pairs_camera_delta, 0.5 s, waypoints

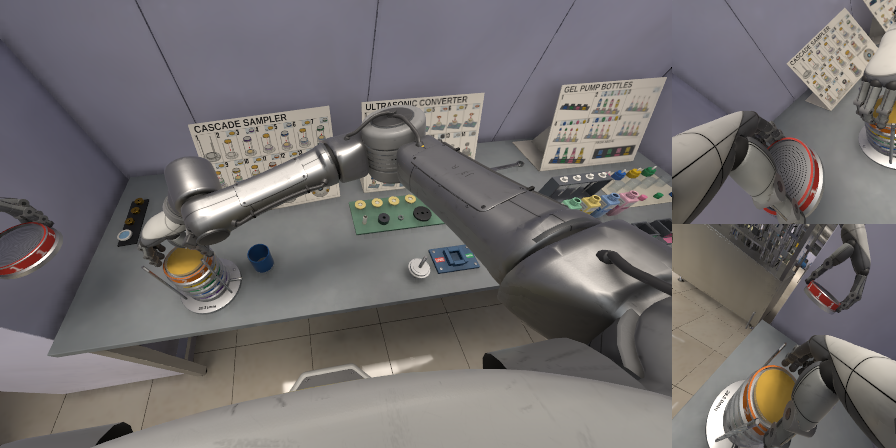R -348 75 571, -2 59 81, -100 7 -7, 93, tips 10 -4 134, 25 106 136, 7 106 135, -11 106 132. L -588 39 466, 0 59 81, -3 81 -59, 97, tips 9 8 134, 25 -104 136, 7 -106 135, -11 -103 132. Base. Camera 1484, 0 -59 -81

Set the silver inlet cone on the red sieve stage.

R: position x=+17 y=-55 z=-59 rotation rx=+0.0 ry=-1.1 rz=-1.4 grip=-1 thumb thumb_x=+0 thumb_y=+0 thumb_z=+0 index index_x=+0 index_y=+0 index_z=+0 middle middle_x=+0 middle_y=+1 middle_z=+0 ring ring_x=+0 ring_y=+0 ring_z=+0 | L: position x=+54 y=-8 z=+1 rotation rx=-0.1 ry=+9.7 rz=+13.3 grip=-15 thumb thumb_x=-6 thumb_y=-30 thumb_z=+2 index index_x=-2 index_y=+14 index_z=+1 middle middle_x=+1 middle_y=+15 middle_z=+0 ring ring_x=+1 ring_y=+5 ring_z=+0 | base forward=+0 left=+0 turn_left=+0.0
